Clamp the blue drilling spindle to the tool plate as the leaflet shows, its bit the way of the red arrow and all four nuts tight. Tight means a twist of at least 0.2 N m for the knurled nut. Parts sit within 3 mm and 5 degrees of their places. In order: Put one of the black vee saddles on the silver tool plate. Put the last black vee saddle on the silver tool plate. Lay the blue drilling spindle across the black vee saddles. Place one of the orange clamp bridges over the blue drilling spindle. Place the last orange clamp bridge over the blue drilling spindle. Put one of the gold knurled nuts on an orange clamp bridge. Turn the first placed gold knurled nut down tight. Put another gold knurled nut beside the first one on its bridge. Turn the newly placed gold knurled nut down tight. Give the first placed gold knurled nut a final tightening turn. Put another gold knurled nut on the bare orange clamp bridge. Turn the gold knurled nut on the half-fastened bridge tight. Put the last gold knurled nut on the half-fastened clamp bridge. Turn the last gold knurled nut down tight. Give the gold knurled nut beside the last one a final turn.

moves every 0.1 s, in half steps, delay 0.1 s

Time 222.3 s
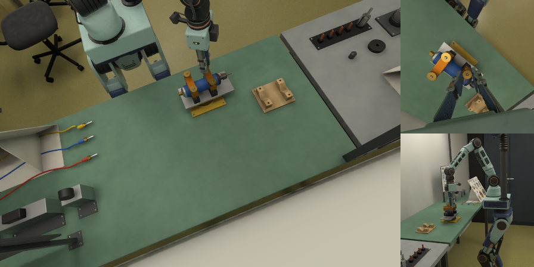C568 R487657380501600501533499595024e419535398

R498500499499612502500
R498500499499614502500
R498500499499612502500e507500511
R498500499499610502500
R498500499499612502500
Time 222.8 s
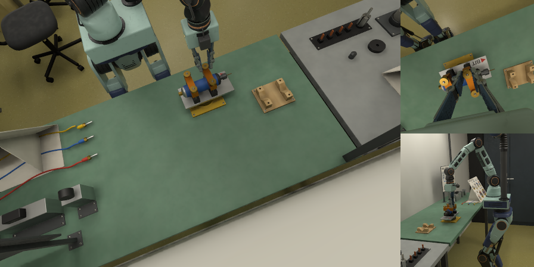C568 R487657380500600501598499518024e421534403

R498500499499614504500
R498500499499612504500
R498500499499612502500
R498500499499612502500
R498500499501612503500
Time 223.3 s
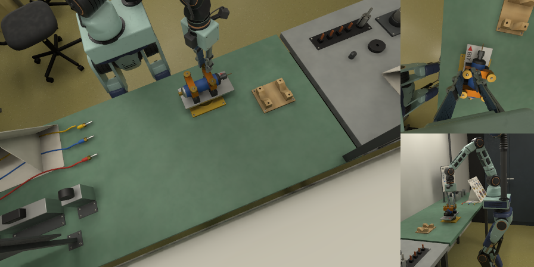C568 R487658380500600501565500424024e423534407

R498500499501606503500
R500500500499578502500
R500500500499550502500
R498500499499538502500
R498500499499534502500
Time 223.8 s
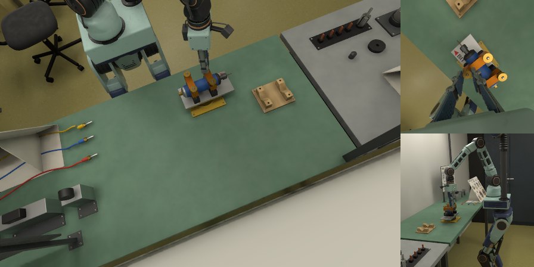C568 R487658380500600501490501401024e424534410

R498500499499534502500
R498500499499534502500e512502521
R498500499500526500500e517502531
R500500500500512500500
hold
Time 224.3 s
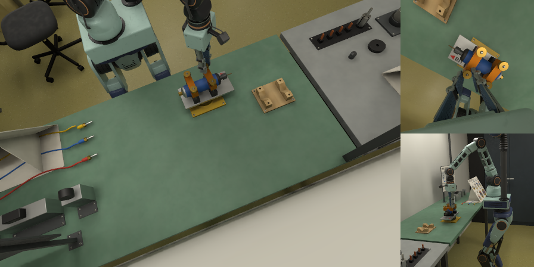C568 R487658380500600501461501408024e426534414

hold
R498500499500452500510
R498500499500406500500
R500498500500388500500
R502498501500388500500
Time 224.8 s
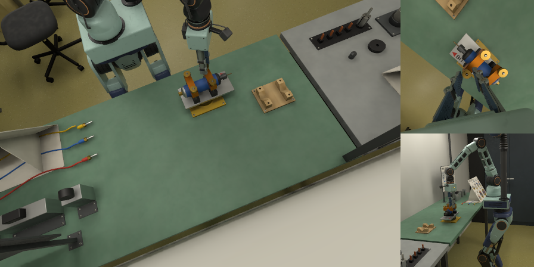C568 R487658380500600501492501400034e426534414

R502500501503388499500
R500500500503390499500
R500500500501388498500
R500500500501386498500
R500500500500390500500
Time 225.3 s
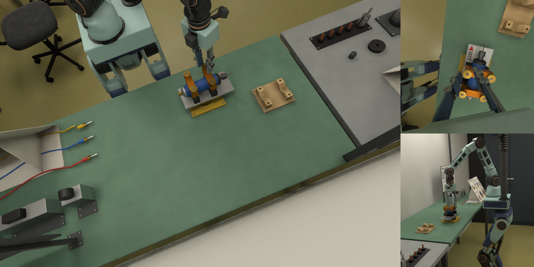C568 R487657380500600501582501443034e424534410

R500500500500390500500
R500500500503388499500
R500500500503388499500
R500500500500386500500
R500500500500388500500
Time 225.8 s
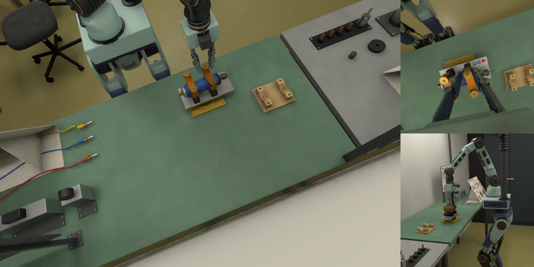C568 R487657380500600501591500542034e422534406

R500500500501388498500
R501500498501390498500
R500500500500388500500
R500500500502386501500
R500500500502386501500
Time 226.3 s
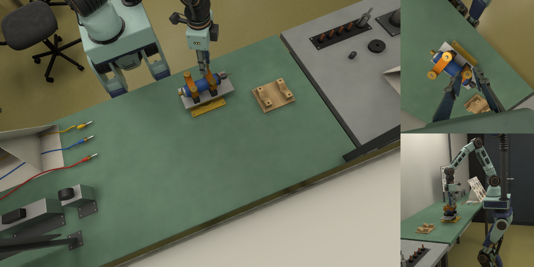C568 R487657380500600501509499600034e420534401

R500500500501390498500
R500500500501390498500
R500500500501390498500
R500500500500390500500
R500500500500388500500
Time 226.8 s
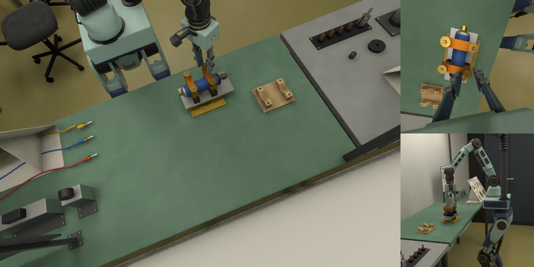C568 R487657380500600501418499557034e418536396

R500500500501388498500
R500500500503390499500
R500500500500390500500
R500500500500390500500
R500500500501388498500
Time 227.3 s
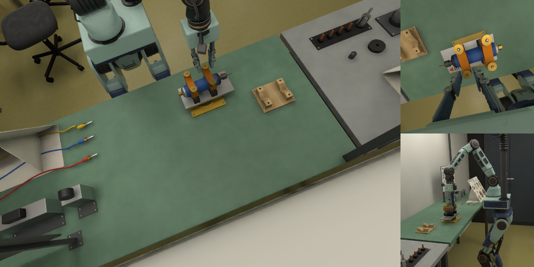C568 R487657380500600501409500458034e415538389

R500500500503396499500
R498500499502434501500
R500500500500476500500
hold
hold
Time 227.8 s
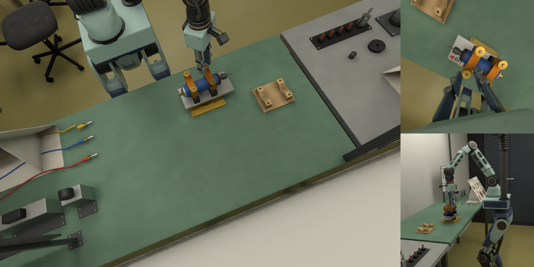C568 R487657380500600501459501409034e413541382

R500500500500502500466
hold
R500500500500500500500
hold
hold
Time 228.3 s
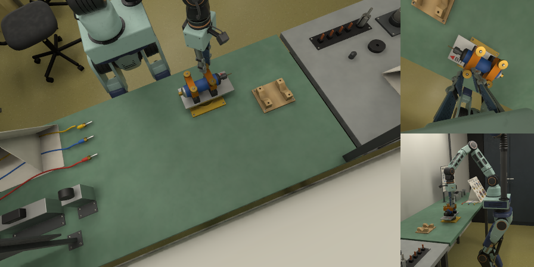C568 R487657381500600501459501409024e413540382

hold
R501500498500508500500
R500500500500546500500
R500500500500588500500
R500500500499610502500
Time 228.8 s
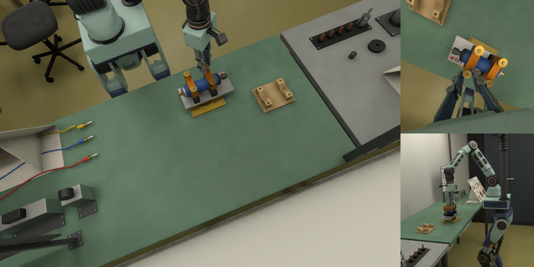C568 R487657381500600501447501415024e413540383

R501500498499610502500
R499500497499610502500
R499500497499612502500
R499500497499612504500
R498500499499614504500
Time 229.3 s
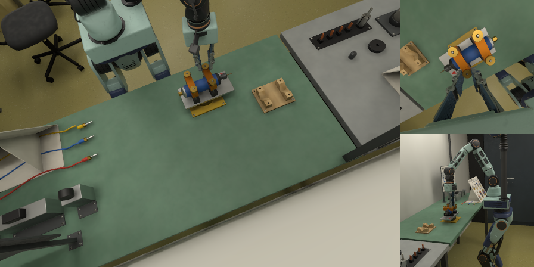C568 R487657381501600502400501502024e416536392

R498500499499612504500
R498500499499610504500
R498500499499610504500
R498500499499614504500
R498500499501614503500
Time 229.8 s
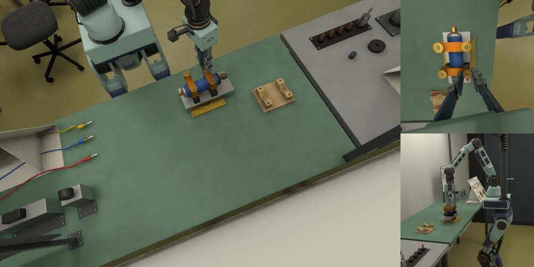C568 R487657381500600501451500587024e419535399

R498500499499612502500
R498500499499610502500
R498500499499612502500
R498500499499612502500
R497500501499610502500
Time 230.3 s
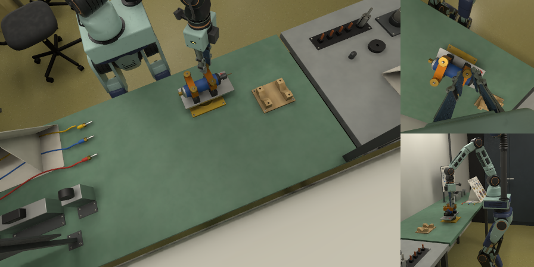C568 R487657380500600501552499585024e421534404

R497500501499612502500
R497500501499612502500
R497500501501610503500
R499500502501612503500
R499500502501610504500
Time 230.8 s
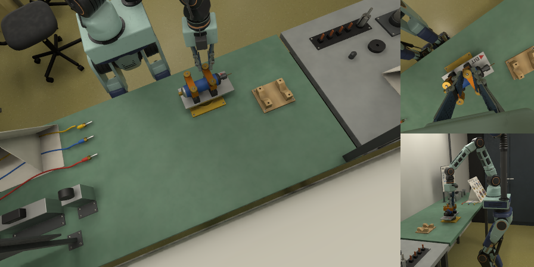C568 R487657380501600501600499497024e423534408

R499500502499612504500
R499500502499612502500
R499500502499614502500
R500500500499610502500
R500500500499610502500
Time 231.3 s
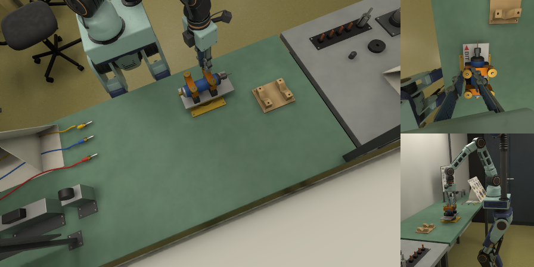C568 R487657380500600501548501412024e425534412

R500500500499612502500
R500500500499604502500
R500500500500566500500
hold
hold
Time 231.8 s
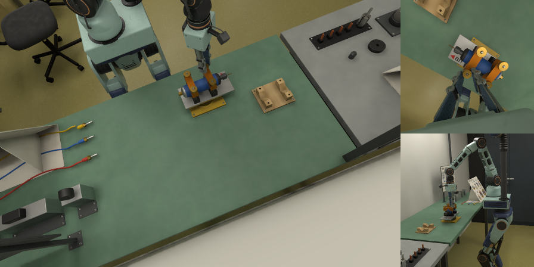C568 R487657380500600501460501408024e427534415

R500500500500500500500
hold
R500500500500492500510
R500500500500454500500
R500500500500412500500
R501500498500390500500
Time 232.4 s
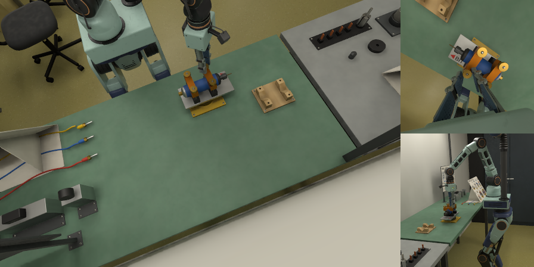C568 R487657381500600501472501404032e427534415

R500500500501388498500
R500500500503388499500
R500500500502388501500
R500500500500386500500
R500500500501388498500
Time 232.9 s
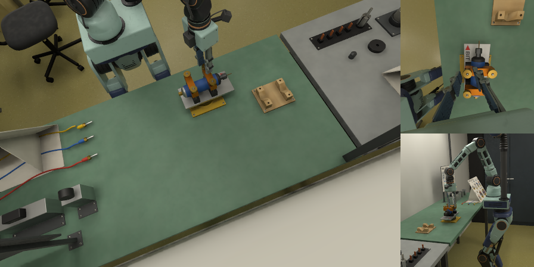C568 R487657380499600501569501427034e425534411

R500500500503388499500
R501500498503390499500
R500500500501390498500
R500500500501388498500
R500500500500388500500
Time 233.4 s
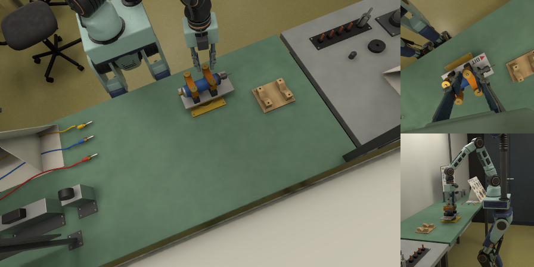C568 R487658380500600501597500523034e423534407

R500500500500388500500
R500500500501388498500
R500500500503388499500
R500500500502388501500
R500500500500388500500
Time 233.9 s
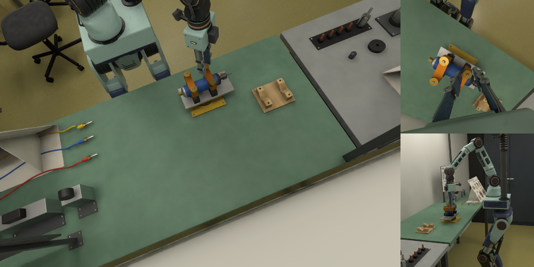C568 R487657380500600501529499596034e421534402

R500500500501390498500
R500500500501388498500
R500500500500390500500
R499500502500388500500
R500500500501388498500
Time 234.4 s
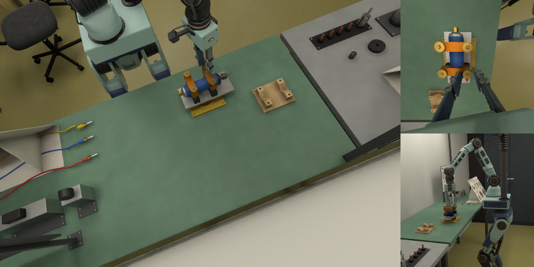C568 R487657380500600501431499573034e419535397

R499500497503386499500
R500502500502388501500
R500502500501390498500
R500500500501390498500
R500500500501390498500
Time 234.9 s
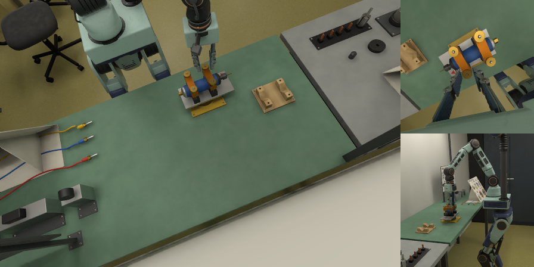C568 R487658380500600501403500477034e416537390

R502500501500388500500
R500500500500396500500
R500500500501436498500
hold
R500500500500498500500
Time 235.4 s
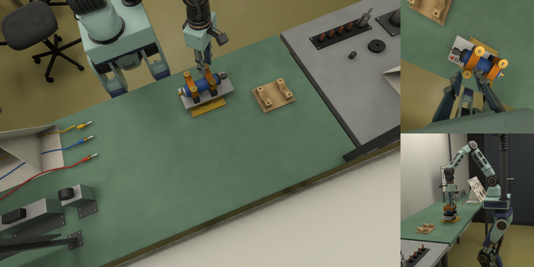C568 R487657380500600501458501409034e413540383

hold
R500500500500500500466
hold
hold
hold
